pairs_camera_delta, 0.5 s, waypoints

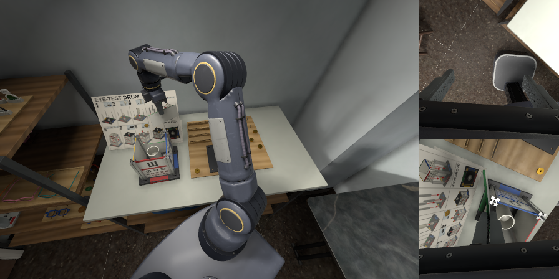R -211 -122 681, 0 61 79, 57 65 -50, 2. L -548 234 359, 0 62 79, 74 -53 41, 110. Base. Head -42 52. Camera 1602, 0 -62 -79

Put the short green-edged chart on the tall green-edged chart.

R: position x=-80 y=+36 z=-7 rotation rx=-0.2 ry=+14.1 rz=+18.9 grip=-2 | L: position x=-1 y=+1 z=+0 | base forward=+0 left=+0 turn_left=+0.0
